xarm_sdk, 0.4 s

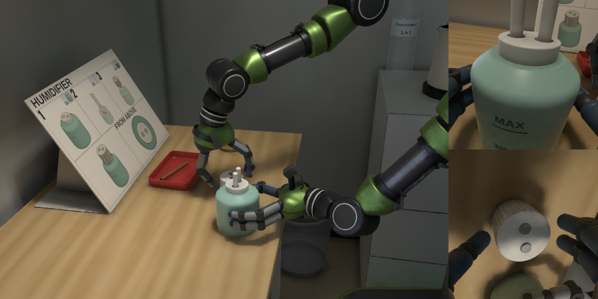R 530 -7 47, -30 -7 -95, -93 -22 30, 67, tips 0 -42 146, 12 42 147, -12 41 147. L 508 123 55, 99 -4 -11, -4 -100 0, 82, tips 0 50 145, 12 -49 146, -12 -49 146. Base. Camera 475 941 589, 6 -89 -44, -100 -5 -4
right.set_servo_cartesian([529.7, -6.7, 47.2, 162.3, 0.1, -76.5])
right.set_gripper_position(449)
right.move_thumb(0.0, -42.3, 145.9)
right.move_index(11.5, 41.5, 146.7)
right.move_middle(-11.5, 41.2, 146.6)
left.set_servo_cartesian([508.1, 123.3, 54.6, 179.2, -84.0, -1.3])
left.set_gripper_position(553)
left.move_thumb(0.0, 50.3, 145.0)
left.move_index(11.5, -48.8, 145.5)
left.move_middle(-11.5, -48.9, 145.5)
base.move(0.0, 0.0, 0.0)

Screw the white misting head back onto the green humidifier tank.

right.set_servo_cartesian([530.1, -6.8, 33.3, 162.5, 0.1, -76.5])
right.set_gripper_position(452)
right.move_thumb(0.0, -42.5, 146.0)
right.move_index(11.5, 41.9, 146.8)
right.move_middle(-11.5, 41.6, 146.6)
left.set_servo_cartesian([508.1, 123.4, 54.7, 179.8, -83.9, -1.9])
left.set_gripper_position(454)
left.move_thumb(0.0, 23.2, 142.9)
left.move_index(11.5, -27.5, 143.3)
left.move_middle(-11.5, -27.6, 143.4)
base.move(0.1, -0.1, 0.0)
